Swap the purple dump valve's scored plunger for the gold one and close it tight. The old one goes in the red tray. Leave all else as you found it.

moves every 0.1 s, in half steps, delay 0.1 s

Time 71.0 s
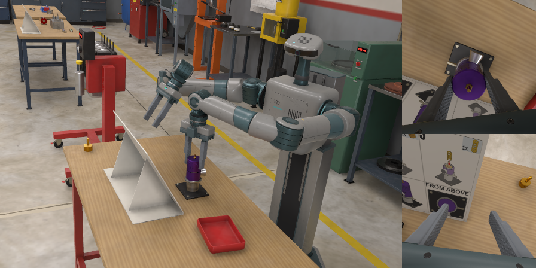C522 R460661664453584472449500586079e472644754 L510682613500600500591500459057e585625574

L502498501500348500500
L502498501500348500500
L502498501500346500500
L502498501500346500500
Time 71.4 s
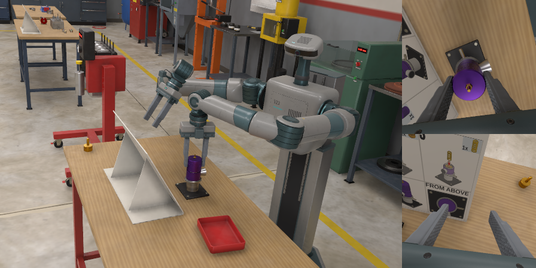C522 R460661664453584472449500586079e472644754 L510682613500600500592500540057e585624574

L502498501500346500500
L502498501500346500500
L502498501500348500500
L502498501500348500500
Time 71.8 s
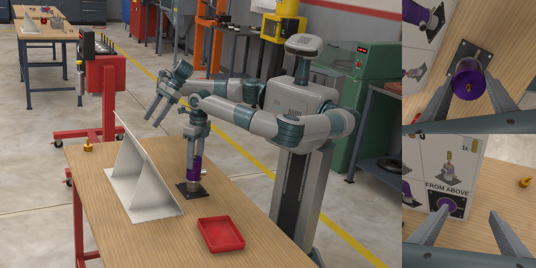C522 R460661664453584472449500586079e472644754 L510682613500600500532500595057e585622574

L502498501500348500500e499484504
L502498501500346500500
L502498501500346500500
L502498501500346500500
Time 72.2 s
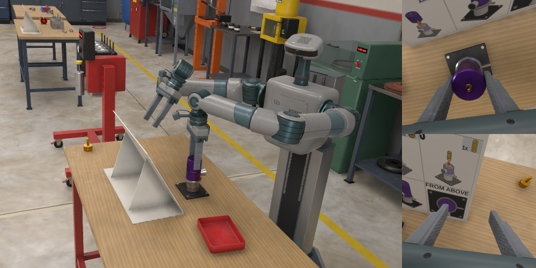C522 R460661664453584472449500586079e472644754 L510682613500600500451500587057e586619575

L502498501500346500500
L502498501500346500500
L502498501500348500500
L502498501500348500500
